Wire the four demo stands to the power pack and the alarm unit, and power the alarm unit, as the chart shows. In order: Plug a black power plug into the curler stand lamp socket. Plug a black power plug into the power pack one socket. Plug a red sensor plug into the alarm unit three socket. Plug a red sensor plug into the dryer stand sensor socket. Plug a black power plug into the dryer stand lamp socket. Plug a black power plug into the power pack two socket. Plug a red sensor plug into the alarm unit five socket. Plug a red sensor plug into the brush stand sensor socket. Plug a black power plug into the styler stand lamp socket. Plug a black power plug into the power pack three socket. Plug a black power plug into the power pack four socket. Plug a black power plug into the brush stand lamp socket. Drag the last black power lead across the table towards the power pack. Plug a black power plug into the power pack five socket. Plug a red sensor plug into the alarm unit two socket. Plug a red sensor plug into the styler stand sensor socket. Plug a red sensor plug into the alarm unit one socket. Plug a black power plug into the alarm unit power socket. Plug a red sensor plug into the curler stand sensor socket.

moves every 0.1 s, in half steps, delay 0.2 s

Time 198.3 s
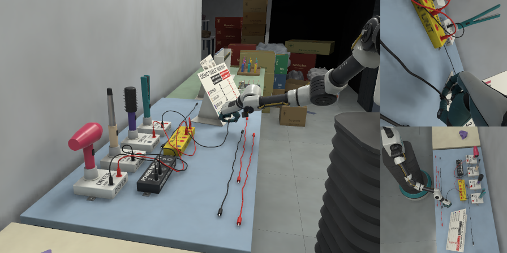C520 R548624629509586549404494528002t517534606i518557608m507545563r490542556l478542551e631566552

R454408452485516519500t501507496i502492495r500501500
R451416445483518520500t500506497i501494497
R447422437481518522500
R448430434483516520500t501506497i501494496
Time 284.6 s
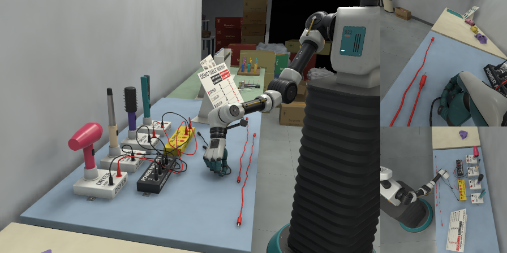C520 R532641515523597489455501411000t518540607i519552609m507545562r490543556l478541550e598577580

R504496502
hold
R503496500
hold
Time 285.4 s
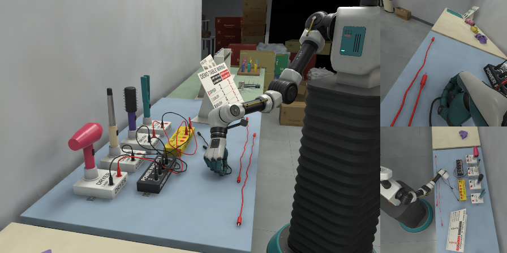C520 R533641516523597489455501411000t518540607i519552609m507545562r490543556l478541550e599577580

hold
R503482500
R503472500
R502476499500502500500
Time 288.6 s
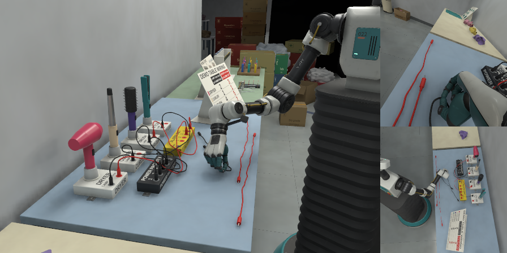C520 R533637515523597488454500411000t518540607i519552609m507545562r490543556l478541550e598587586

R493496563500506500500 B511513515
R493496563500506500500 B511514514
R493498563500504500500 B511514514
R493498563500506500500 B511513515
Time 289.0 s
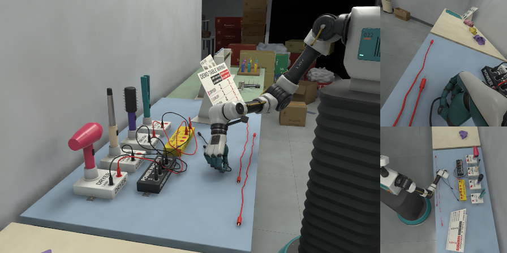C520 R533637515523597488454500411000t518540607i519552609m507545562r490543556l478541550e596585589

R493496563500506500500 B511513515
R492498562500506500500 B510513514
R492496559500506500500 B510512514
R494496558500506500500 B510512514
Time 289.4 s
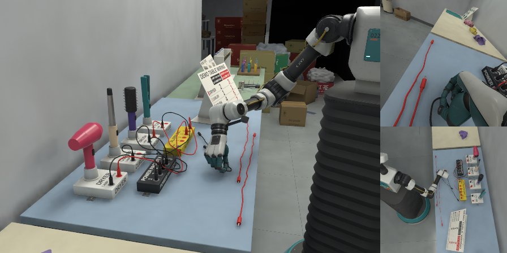C520 R533638515523597489454500411000t518540607i519552609m507545562r490543556l478541550e594580592

R492496556500504500500 B510511513
R494498552500504500500 B509511512
R493498550500504500500 B508511512
R495498549500506500500 B508510511
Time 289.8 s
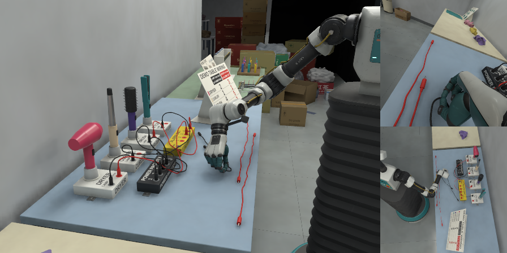C520 R533637515523597489455500411000t518540607i519552609m507545562r490543556l478541550e590572594

R497496545 B508509510
R495498544500504500500 B508509510
R495498536502504499500 B507508510
R495496534 B506507508
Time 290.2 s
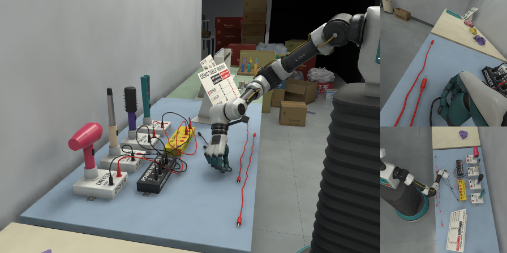C520 R533637515523597488455500411000t518540607i519552609m507545562r490543556l478541550e588566595

R496496531500502500500 B505507507
R497496530 B505506507
R500496523500504500500 B504505506
R499498521 B504504505
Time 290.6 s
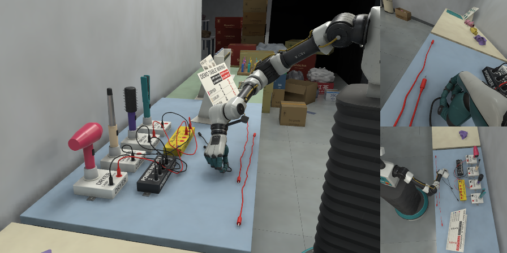C520 R533638515523597489455500411000t518540607i519552609m507545562r490543556l478541550e584558593

R499498516 B503503504
R498496511 B502503503
R502496506
R502496503 B501501501
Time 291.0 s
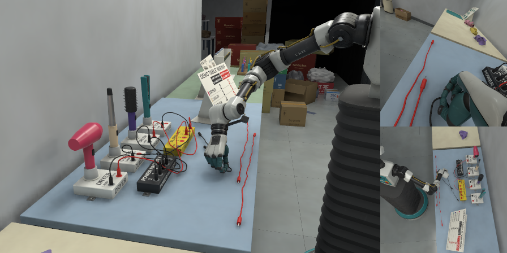C520 R533637515523597489455500411000t518540607i519552609m507545562r490543556l478541550e582553592

hold
hold
hold
hold
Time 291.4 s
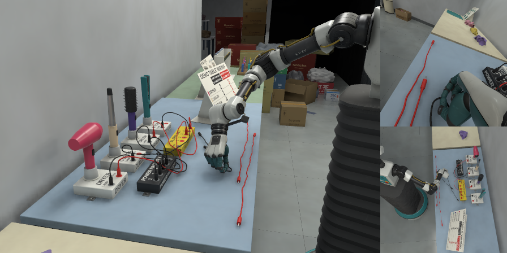C520 R533637515523597489455500411000t518540607i519552609m507545562r490543556l478541550e582552591

R502496496
R495496481500504500500
R489494463500508500500
R484494442500512500500
R480494427500514500500
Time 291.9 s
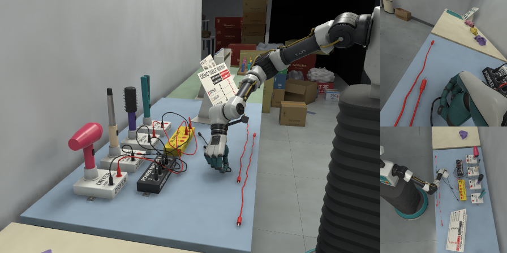C520 R532637512523597488453500412000t518540607i519552609m507545562r490543556l478541550e583556589

R477494417500516500500
R475494411501518502500
R475496411500522503500
R477498410500522503500
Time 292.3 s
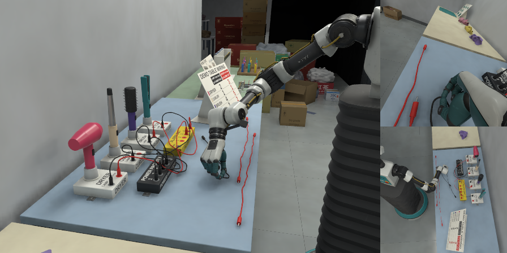C520 R527637497522596486445501417000t518540607i519552609m507545562r490543556l478541550e587572575

R477500410501524502500
R478500411501524502500
R480502410501526502500
R480504410500526503500
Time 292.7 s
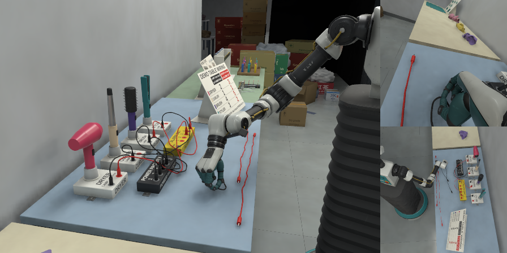C520 R522637478520597483432501427000t518540607i519552609m507545562r490543556l478541550e591582553

R480504410498528501500
R479504413500528503500
R480504415501526502500
R483504418501524502500
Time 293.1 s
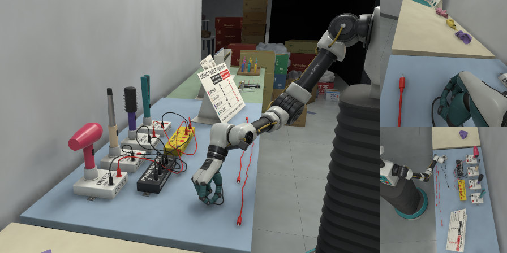C520 R517638459516596479419501441000t518540607i519552609m507545562r490543556l478541550e593582529

R486504428500522503500
R488504441500518503500
R489504456500514503500
R492500466500512503500
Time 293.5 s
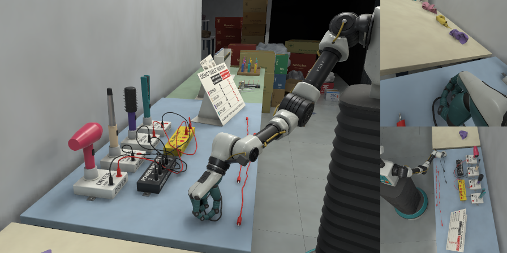C520 R514640444513597477411501454000t518540607i519552609m507545562r490543556l478541550e593576513

R498498481500508500500
R502496493
hold
hold
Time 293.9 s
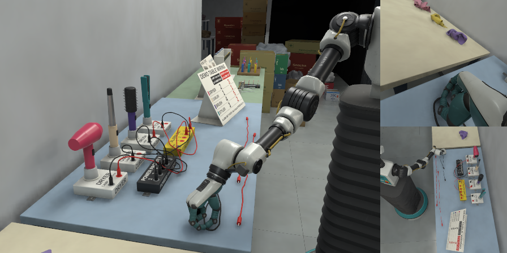C520 R511641436510597476408500461000t518540607i519552609m507545562r490543556l478541550e591568502

hold
hold
hold
R502478503
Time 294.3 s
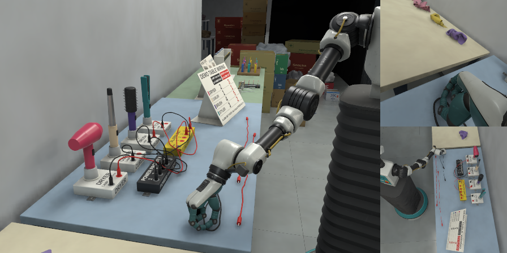C520 R511641436510597476408500461000t518540607i519552609m507545562r490543556l478541550e591568502

R504456505501500502500t501507494i502493493m500499503r500499502l500499501
R506434515504502502500t500496499i500505497m500499506r500499503l501498505
R509426528510506503500t499487500i498514499m499499510r500498508l501497506
R512424549515508504500t498485501i496515500m499500509r500499505l501499507
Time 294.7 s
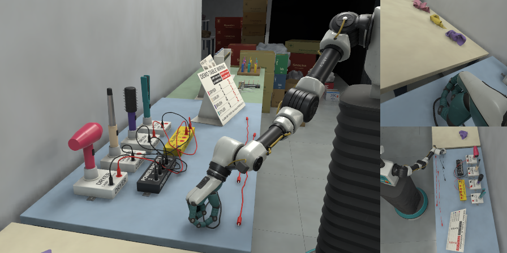C520 R512635437510597477408500462000t519540606i521553608m507544564r490542557l478541551e593573506

R516426568520508503500t499489501i497511501
R520434585521510501500t500496500i499504500r500500502
R521444594521512501500i499500500l500500501
R523456600524512502500r500500502l500500501
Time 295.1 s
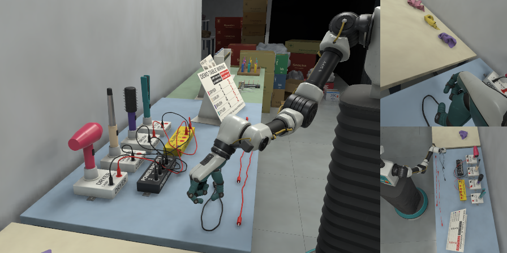C520 R513622446507599485406501466014t517526607i518567608m506544574r490541563l479539558e595578514

R522466601525512503500r500500502
R521476604525512503500
R522482609527512502500r500499501
R521488607527514502500
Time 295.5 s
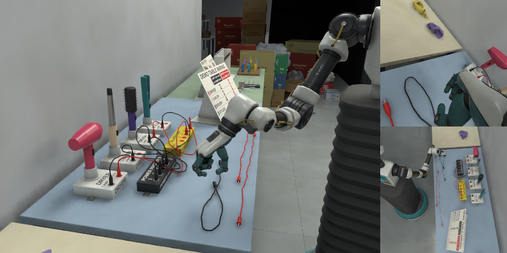C520 R518613470503600503403504476015t518526607i517568608m506544574r490541565l479539560e597585530

R521492607528514504500
R521500607528514504500
R522506609528512504500
R522512609527512502500
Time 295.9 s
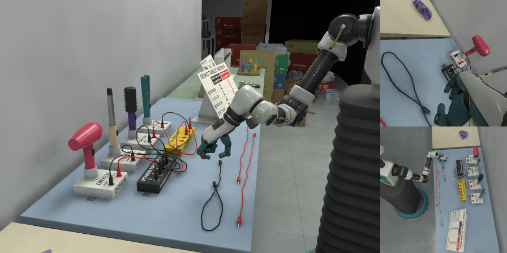C520 R522611493501598521401504487015t518526607i517568608m506544574r490540566l479539560e597586545

R521518604525514503500
R520528603525514503500
R519538601525512503500
R518552594522510503500
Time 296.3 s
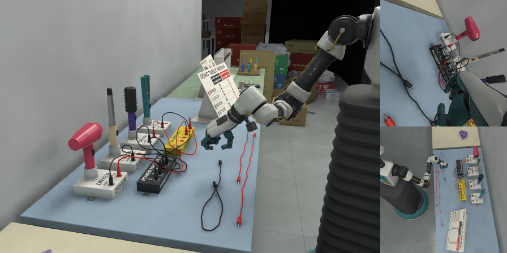C520 R526614516502593538400503497015t518526607i517568608m506544574r490540566l479539560e599585562

R517564582521510504500
R512572559518510504500
R508570534514508502500
R505558516510504500500
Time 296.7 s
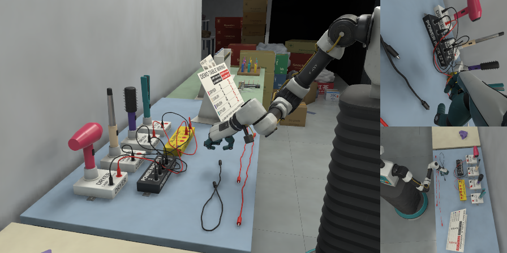C520 R529624533503587550400501504015t518526607i517568608m506544574r490540566l479539560e603584571

R502540503
R502518499
hold
hold
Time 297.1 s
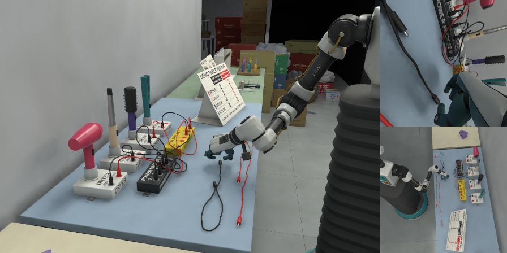C520 R530636539504583556400500507015t518526607i517568608m506544574r490540566l479539560e608588568

hold
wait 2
R500498497
R499498496
hold
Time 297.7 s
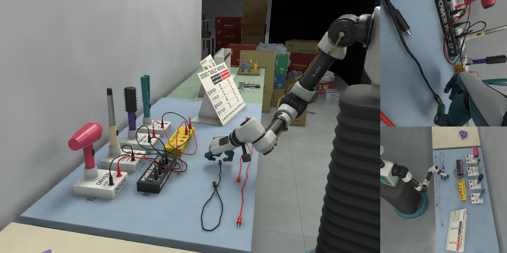C520 R530637539504583556400500507015t518526607i517568608m506544574r490540566l479539560e608588567

hold
hold
R505506496500502500500
R506516495
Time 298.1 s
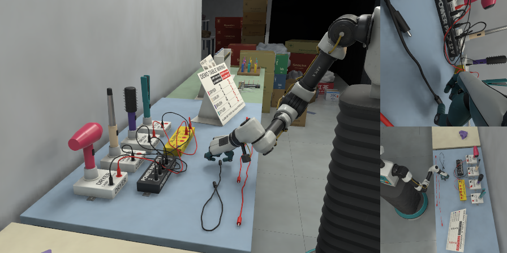C520 R530637538504583556400500507015t518526607i517568608m506544574r490540566l479539560e608588567

R505516496
R504510499
R503504500
R502502499
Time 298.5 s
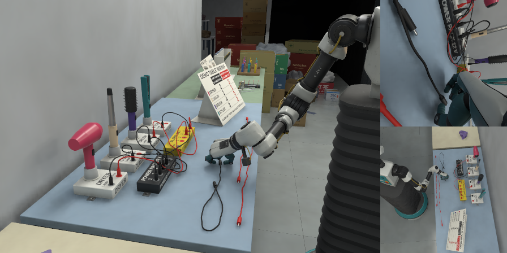C520 R531640538505583556400500508015t518526607i517568608m506544574r490540566l479539560e609589565

hold
hold
Rt500505500i500495500
hold
hold
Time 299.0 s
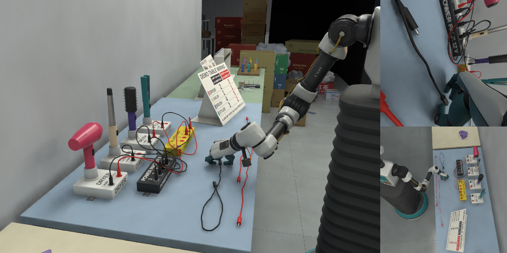C520 R531641538504583556400500508015t517526606i517567608m506544574r490540566l479539560e610589565

Ri500495500
R503500500t500501500
Rt500502500i500495500
Rt500503500i500495500
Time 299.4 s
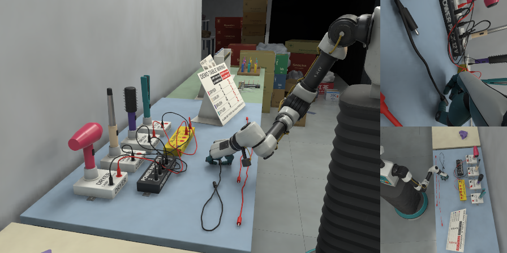C520 R530641538504583556400500508007t517531606i518562608m506544574r490540566l479539560e610589565

Rt500503500
Rt500503500i500495500
Rt500499500i500499500
Rt501501499i501498499m500500499r500500499l500500499
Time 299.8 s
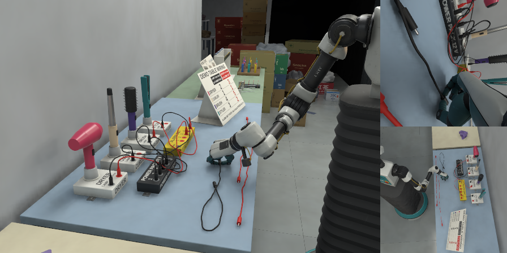C520 R530641538504583556400499508002t517534607i518558608m506544574r490540566l479539560e610589565

Rt501504497i501495497m500500497r500500497l500500497
Rt501506497i501494497l501500497
Rm500500497r500500497
Rt501506497i501493497m500500497r500500497l501501498
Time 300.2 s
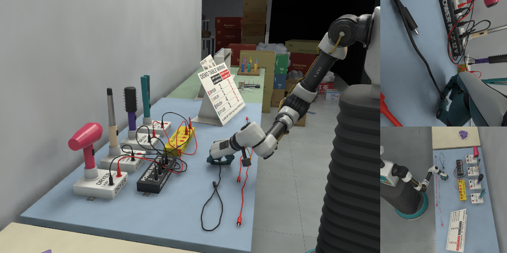C520 R530641538504583556400500508002t518534606i519557607m506544572r490540564l479539558e610589565

Rm500500497l501500498
Rm500500497r500500497l500500498
Rm500500497r500500497l500500498
R502492499t501510495i502490495m500500497l500500498
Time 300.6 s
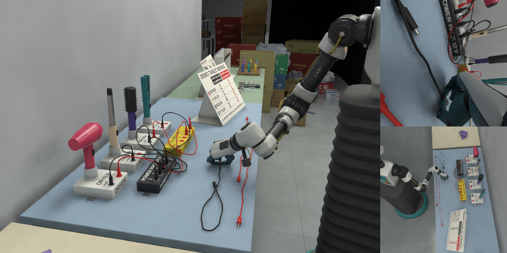C520 R531641538504583556400500508002t518534606i518557607m506544568r491540560l479539555e610589565

R500480500500500500500t502514493i503486493m500500497r499501498l500501498
R496462501497502502500t501513493i502488493m500500497
R491448502492504506500t501509496i502491496m500501498r500501498l500501498
R484436502486508511500t500507497i499493496m500501498r500501499
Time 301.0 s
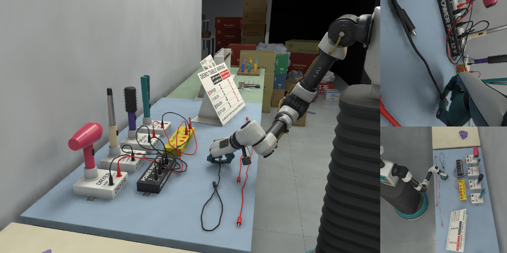C520 R530639538504583556400500508002t518534606i519557608m506544565r490540558l479540553e609589566

R477428503478514514500t502506498i496494496r500501499l500501499
R470424500473516518500r500502499
R466428498472516519500
R462432493471516522500
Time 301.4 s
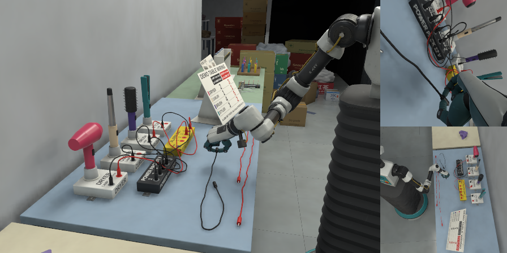C520 R525624538499591542402491517002t518534607i519557608m506545562r490542556l478541551e601580576

R458434491474518522500
R456436488474518522500
R453440488474518522500
R454448489473516521500
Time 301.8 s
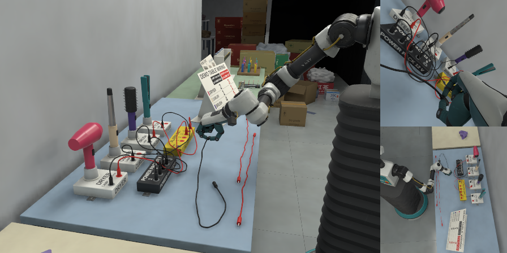C520 R517613536490596526406482530002t518534607i519557608m506545562r490543556l478542551e593572583

R454454489471516522500
R456462491471516522500
R456468491471516522500
R456476491470514520500
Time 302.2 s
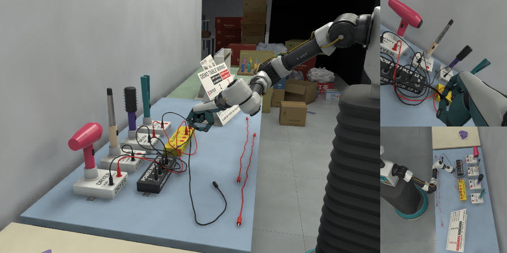C520 R507603534477597509414476545002t518534607i519557608m506545562r490543556l478542551e584560587

R457486493470514520500
R458496494470514520500
R458504494469514519500
R459512496469514519500
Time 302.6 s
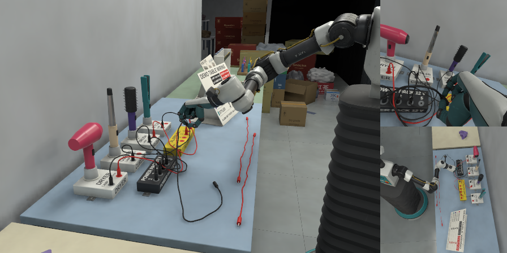C520 R496599532462592489425476561002t518534607i519557608m506545562r490543556l478542551e581556587

R459520496469514519500t501509495i501492495
R460528497468514517500t501510494i501491494
R462534499468512517500t501512493i502489493
R467542500468512517500t501513493i502488493
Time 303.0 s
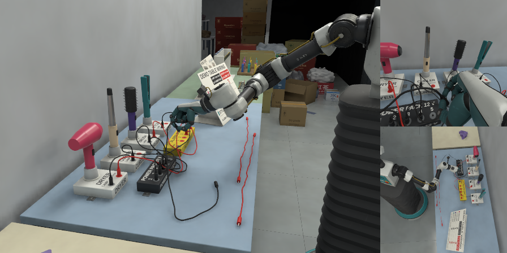C520 R486603530449582474434483573002t518534606i518557608m506545562r490543556l478542551e584564582

R473550498468514517500t502515492i503487492
R485560496469514519500i501486491
R498568494472514519500
R506564495480510513500
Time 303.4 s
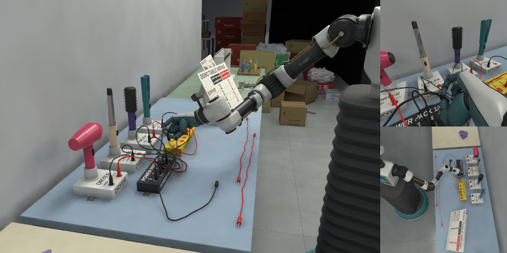C520 R479613530437568462443493582000t517535606i519556608m506545562r490543556l478542551e588573574

R509550496489506506500
R506528498497502502500
R503510498498500501500t501510495i502490493
Rt501505498i501494496r499501499
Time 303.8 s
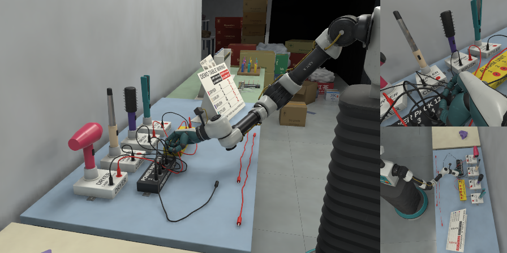C520 R480624529431560459448498585000t518535606i519556608m506545562r490543556l478542551e592578569

R503496500
hold
Rt501506497
R500496497
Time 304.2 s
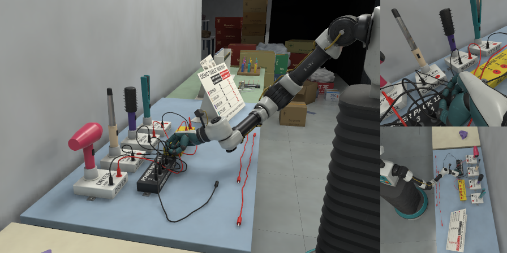C520 R480625529431560459448498585001t518534606i519556608m506545562r490543555l478542551e593579568

R491500492
R483502488
R486504488
R496506495t501507497i502493496
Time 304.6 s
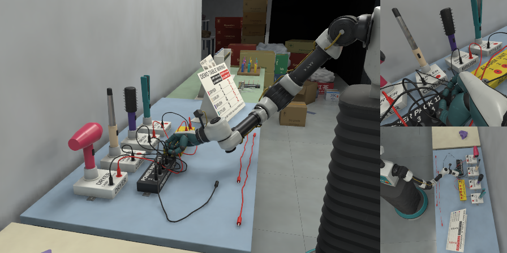C520 R478625528431560459447498585001t518534606i519556608m506545562r490543555l478542551e592579565

R502510499
R503510500
R503510500t501508496i501492496
R503510500t500510495i500491495
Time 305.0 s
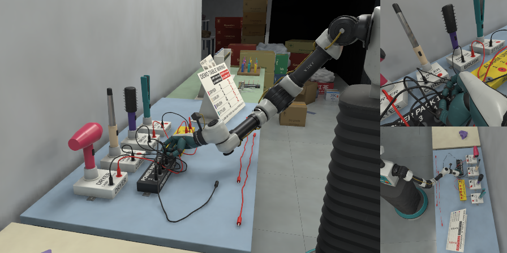C520 R477627527431559459447498585001t518535606i520556608m506545562r490543555l478542551e591580562

Rt500511495i501489494
R504504502t500513494i502487493
R505504504t500514493i502486492
Rt500516491i501485490
